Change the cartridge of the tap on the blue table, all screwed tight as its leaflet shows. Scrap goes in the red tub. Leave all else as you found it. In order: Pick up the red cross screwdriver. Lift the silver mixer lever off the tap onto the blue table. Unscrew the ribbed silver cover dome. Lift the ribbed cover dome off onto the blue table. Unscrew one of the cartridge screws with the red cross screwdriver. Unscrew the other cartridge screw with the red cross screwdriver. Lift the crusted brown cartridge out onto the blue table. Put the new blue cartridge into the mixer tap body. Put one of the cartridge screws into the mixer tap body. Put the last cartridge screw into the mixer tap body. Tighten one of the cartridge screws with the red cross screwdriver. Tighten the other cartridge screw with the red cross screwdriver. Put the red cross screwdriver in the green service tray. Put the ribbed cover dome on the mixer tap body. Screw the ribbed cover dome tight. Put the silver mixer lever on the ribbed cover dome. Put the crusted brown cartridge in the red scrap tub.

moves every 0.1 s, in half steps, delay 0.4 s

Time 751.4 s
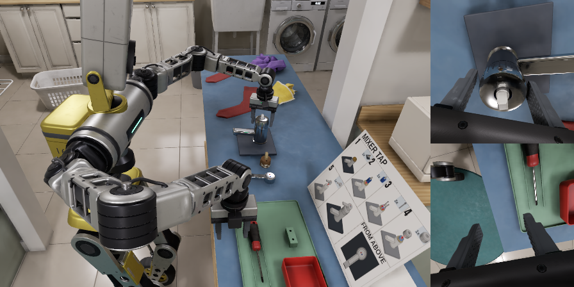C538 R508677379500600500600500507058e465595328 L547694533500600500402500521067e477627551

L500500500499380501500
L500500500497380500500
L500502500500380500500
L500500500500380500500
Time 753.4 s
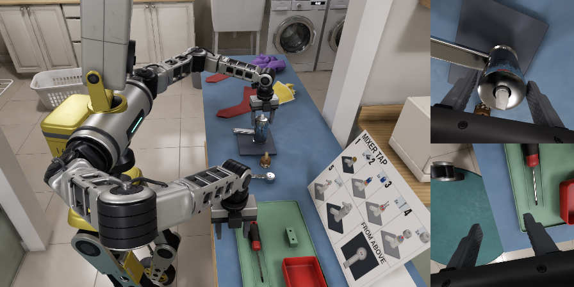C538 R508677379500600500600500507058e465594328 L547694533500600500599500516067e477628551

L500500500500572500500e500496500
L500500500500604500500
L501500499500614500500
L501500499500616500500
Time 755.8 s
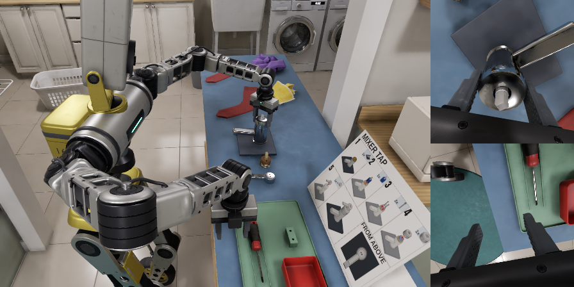C538 R508677378500600500600500506058e465595328 L546694534500600500426500567057e477627551

hold
hold
hold
hold
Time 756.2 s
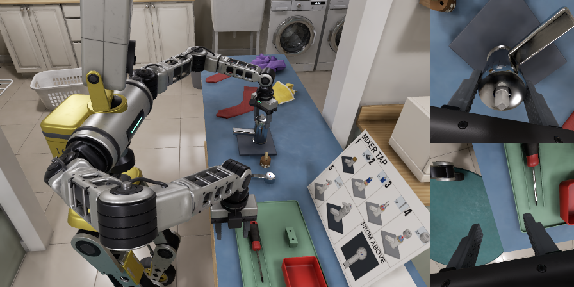C538 R508677379500600500600500507058e465595328 L547694534500600500441500580060e477628551

hold
L500476500
L500450500500498500500
L500430486500482500500
L501426466500460500490
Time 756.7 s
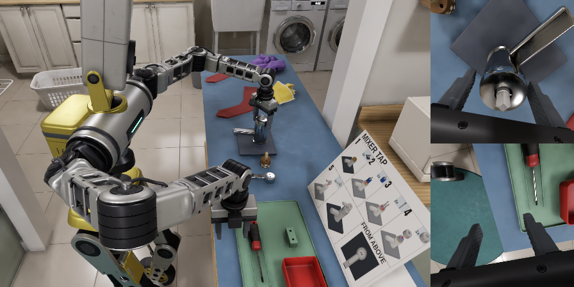C538 R508677379500600500600500507058e465595328 L547694533500600500442500582072e478628550

L504446439500432500500
L504474419500410500500e526490484
L505500408499400501500e535494476
L505516408499396501500
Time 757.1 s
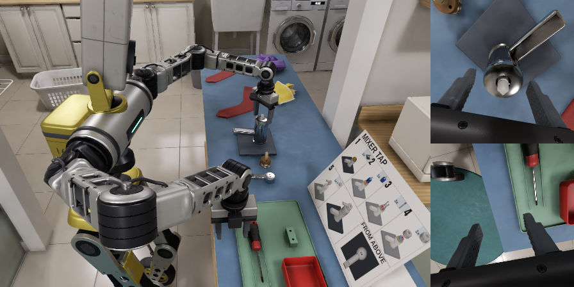C538 R508677379500600500600500507058e465595328 L546685532500600500438500579072e477626551

L505534411500396500500
L504544414500398500500
L503548418499398501500
L504550419499396501500e537518460
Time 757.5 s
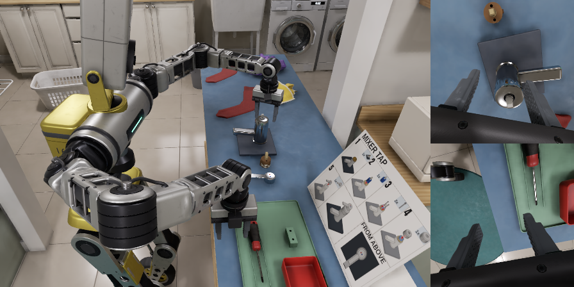C538 R508677379500600500600500507058e465594328 L547678517500600500405500531062e482624548

L506552421500396500500e537516457
L504552422500396500500e534518457
L503554427500400500500
L502552432500406500500
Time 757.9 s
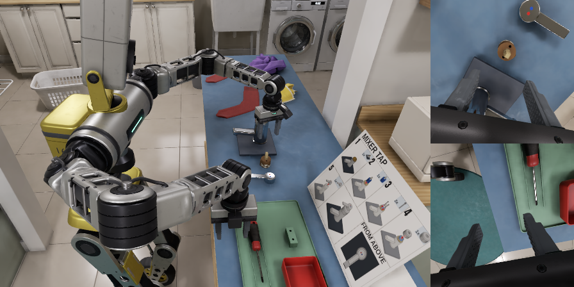C538 R508677379500600500600500507058e465594328 L548686498500600500409500458062e490627541

L502546446499424499500
L503536465499444499500
L501520483500468500500
L500506494
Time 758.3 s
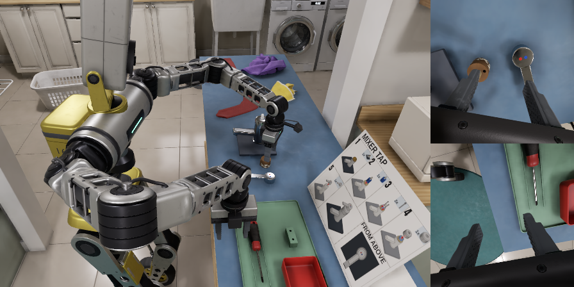C538 R508677379500600500600500507058e465595328 L549697482500600501463500407062e498632531

hold
hold
L501518501
L503538500
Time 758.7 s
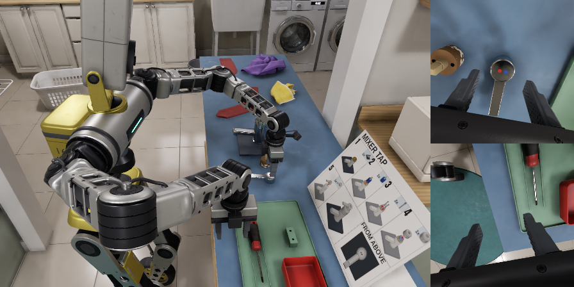C538 R508677379500600500600500507058e465594328 L550705474500600501505501400062e501636525

L500548500
L500546500499498499500
L501538501499498499500
L500528500
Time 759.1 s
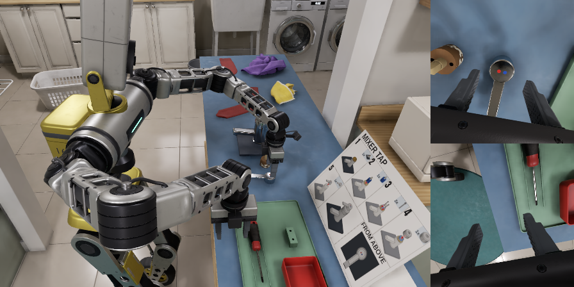C538 R508677379500600500600500507058e465595328 L550705474500600500505500400062e501637524

L500514500
L500504500
hold
hold
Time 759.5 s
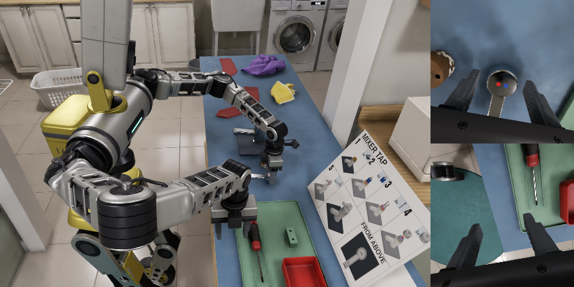C538 R508677379500600500600500507058e465595328 L550715474500600500506500400062e501641523

L500500500500500500460
L500500500500500500460
L500500500500500500460
L500500500500500500490
L500500500500500500490
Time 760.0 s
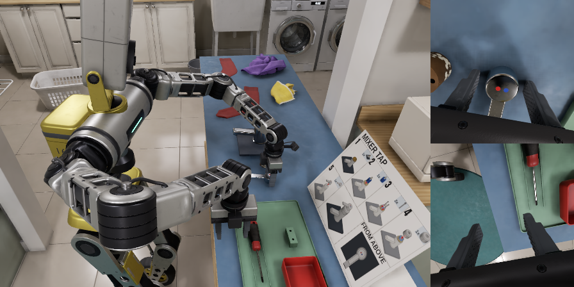C538 R508677379500600500600500507058e465595328 L550718474500600500506500400062e501642522

L500500500500500500490
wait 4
L500492500e503490500
L500480500
L500454500
L499430501
L500408511
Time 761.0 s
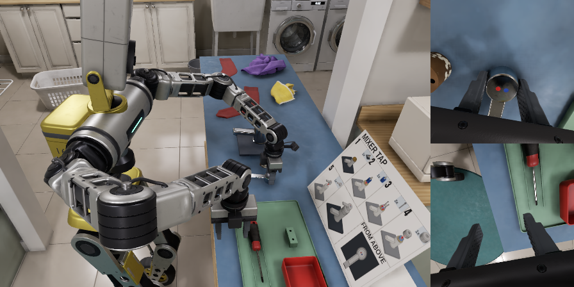C538 R508677379500600500600500507058e465595328 L550718474500600500506500400041e501642522

L499400525
L497404547
L496414566501502501500e473460544
L496422581e466462548
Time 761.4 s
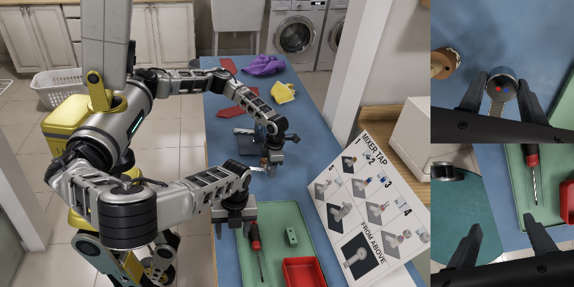C538 R508677379500600500600500507058e465594328 L550706474501600500506500400041e501638524

L497430588e463466548
L495440595
L494450599
L493464604500502500500
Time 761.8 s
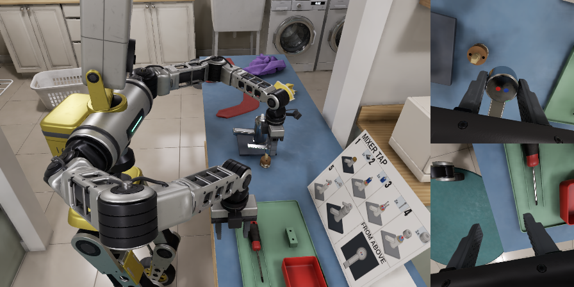C538 R508677379500600500600500507058e465594328 L549687485500600500505500400041e497629532

L493478610
L495488612
L495494606
L496510583
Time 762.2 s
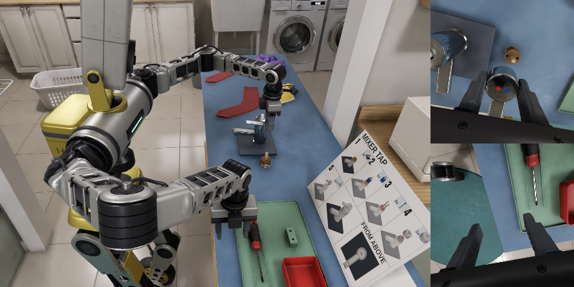C538 R508677379500600500600500507058e465594328 L548675505500600500505500400041e488624542

L497528558
L499532528
L500522508
L500510500
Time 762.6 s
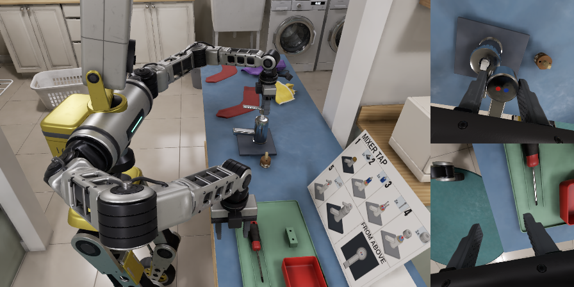C538 R508677379500600500600500507058e465594328 L547673528500600500504500400041e479623550

hold
hold
hold
L500506497
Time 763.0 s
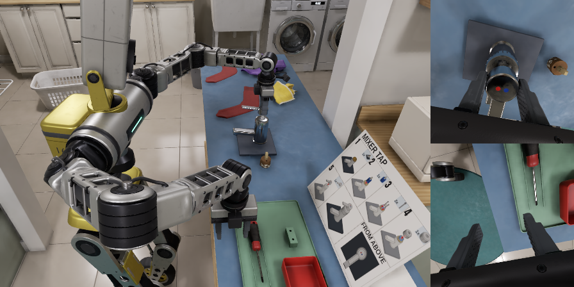C538 R508677379500600500600500507058e465594328 L547678534500600500504500400041e477625551

L500514497
hold
L500504500
hold
hold
